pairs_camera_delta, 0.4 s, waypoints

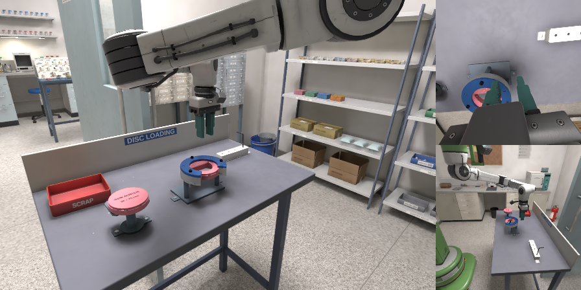R -43 -42 852, -1 93 36, 70 -24 67, 32. Base. Camera 441, 2 -93 -36

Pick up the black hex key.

position x=+91 y=-35 z=+108 rotation rx=+0.5 ry=-1.0 rz=-0.2 | base forward=+0 left=+0 turn_left=+0.0
